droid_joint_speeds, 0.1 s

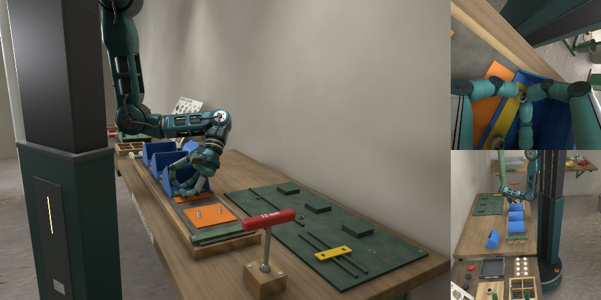R joints 62 -2 99 -39 -108 -150, 90 -187 905, -41 55 -73, 48 81 34, 15, tips 0 -20 136, 8 5 135, -16 9 136. Torso joints 805. Base. Camera -544 -682 1242, 85 45 -26, 48 -88 4

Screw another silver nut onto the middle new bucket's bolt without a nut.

[0.00, 0.00, -0.01, 0.00, 0.01, 0.01, 0.90, 0.000, 0.000, 0.000, 0.000, 0.000, 0.000, 0.000, 0.000, 0.000, 0.001, 0.000, 0.000, 0.00]
